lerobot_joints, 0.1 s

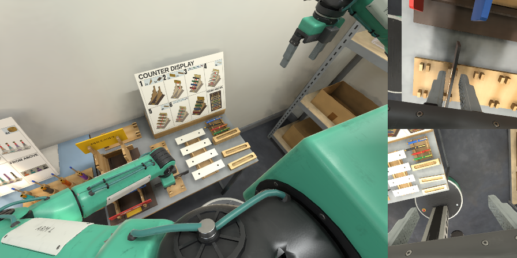R joints 73 53 -53 128 -83 115 -107, 437 -245 1254, 0 0 -100, 0 -100 0, 110. L joints 45 55 -94 116 45 -66 -15, 366 255 820, 0 0 -100, 100 6 0, 22. Torso joints 806. Base. Camera 120 272 1580, 49 -25 -83, -39 -92 5
{"right_j1.pos": 73.5, "right_j2.pos": 52.8, "right_j3.pos": -52.6, "right_j4.pos": 127.7, "right_j5.pos": -83.1, "right_j6.pos": 115.0, "right_j7.pos": -106.8, "right_grip.pos": 100, "left_j1.pos": 44.5, "left_j2.pos": 55.1, "left_j3.pos": -94.4, "left_j4.pos": 115.5, "left_j5.pos": 45.1, "left_j6.pos": -66.2, "left_j7.pos": -15.4, "left_grip.pos": 20, "t1.pos": 806.0, "forward.pos": 0.0, "left.pos": 0.0, "turn_left.pos": 0.0}

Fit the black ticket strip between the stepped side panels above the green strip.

{"right_j1.pos": 73.5, "right_j2.pos": 52.8, "right_j3.pos": -52.6, "right_j4.pos": 127.7, "right_j5.pos": -83.1, "right_j6.pos": 115.0, "right_j7.pos": -106.8, "right_grip.pos": 100, "left_j1.pos": 44.6, "left_j2.pos": 55.1, "left_j3.pos": -94.4, "left_j4.pos": 115.5, "left_j5.pos": 45.3, "left_j6.pos": -66.2, "left_j7.pos": -15.5, "left_grip.pos": 0, "t1.pos": 806.0, "forward.pos": 0.1, "left.pos": 0.0, "turn_left.pos": 0.0}
